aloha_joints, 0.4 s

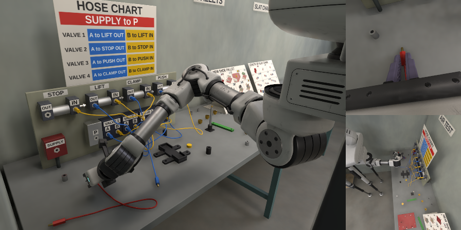R joints 20 102 -118 120 -145 72 115, 739 241 17, 74 8 -67, 10 -100 -1, 11. Torso joints 611. Base. Camera 100 467 504, 69 -63 -36, -67 -74 2
[0.341, 1.772, -2.057, 2.095, -2.530, 1.263, 2.009, 0.10, 0.611, 0.000, 0.000, 0.000]

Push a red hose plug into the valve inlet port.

[0.355, 1.901, -1.972, 2.100, -2.339, 1.303, 1.887, 0.00, 0.611, 0.000, 0.000, 0.000]
